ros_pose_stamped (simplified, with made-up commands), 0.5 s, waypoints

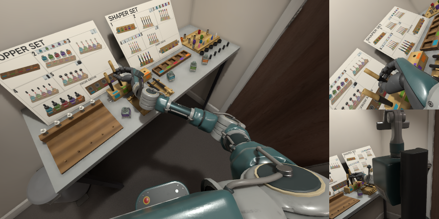R 636 75 119, 50 86 -9, 86 -51 -5, 12, tips 15 33 125, 24 60 126, 7 60 125, -10 42 59, -22 41 54. Base. Camera 122 -20 532, 53 -14 -83, -25 -97 0
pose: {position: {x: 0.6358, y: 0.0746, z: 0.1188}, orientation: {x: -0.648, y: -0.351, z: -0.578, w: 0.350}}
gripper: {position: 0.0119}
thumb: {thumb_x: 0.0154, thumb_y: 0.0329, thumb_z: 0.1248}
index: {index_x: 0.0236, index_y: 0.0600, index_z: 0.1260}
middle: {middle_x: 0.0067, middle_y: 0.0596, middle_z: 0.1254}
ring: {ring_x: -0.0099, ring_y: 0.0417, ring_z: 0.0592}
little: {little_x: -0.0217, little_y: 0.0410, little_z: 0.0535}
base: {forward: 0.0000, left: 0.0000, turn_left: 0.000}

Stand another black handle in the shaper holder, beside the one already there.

pose: {position: {x: 0.6286, y: 0.0694, z: 0.0914}, orientation: {x: -0.620, y: -0.355, z: -0.606, w: 0.349}}
gripper: {position: 0.0000}
thumb: {thumb_x: 0.0159, thumb_y: 0.0396, thumb_z: 0.1225}
index: {index_x: 0.0230, index_y: 0.0566, index_z: 0.1251}
middle: {middle_x: 0.0065, middle_y: 0.0567, middle_z: 0.1243}
ring: {ring_x: -0.0102, ring_y: 0.0411, ring_z: 0.0591}
little: {little_x: -0.0212, little_y: 0.0410, little_z: 0.0534}
base: {forward: 0.0001, left: -0.0001, turn_left: 0.000}
